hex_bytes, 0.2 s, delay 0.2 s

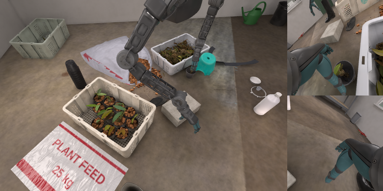R 286 842 421, 0 100 0, 78 0 -63, 96, tips 15 -12 123, 21 106 124, 4 106 125, -13 107 122. L 491 977 1137, 0 100 -1, 24 1 97, 96, tips 15 25 116, 21 -118 117, 4 -118 118, -12 -119 114. Base. Camera 1130, 0 79 61, 100 0 0

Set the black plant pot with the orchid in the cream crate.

8008008008008008000008008008008008008008008008008008008007EE8188B98048017E40008007D880980082181A800815820800800800800800800
